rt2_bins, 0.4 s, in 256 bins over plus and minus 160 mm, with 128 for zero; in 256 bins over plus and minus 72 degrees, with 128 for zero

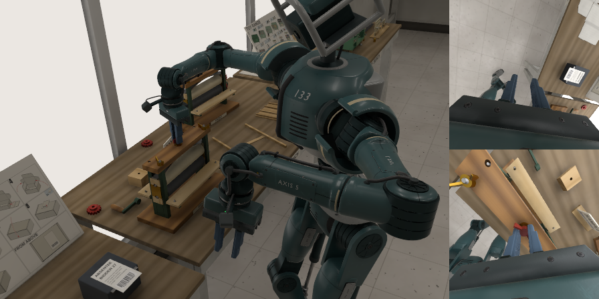R 400 -289 248, 0 0 -100, 36 -93 0, 16. L 395 319 306, 17 0 -98, 75 -64 14, 28. Base. Camera 554 1038 986, -19 -84 -51, -96 26 -5

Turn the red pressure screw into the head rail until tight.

0 128 128 128 128 128 44 255 128 128 128 128 128 128 189 128 128 128
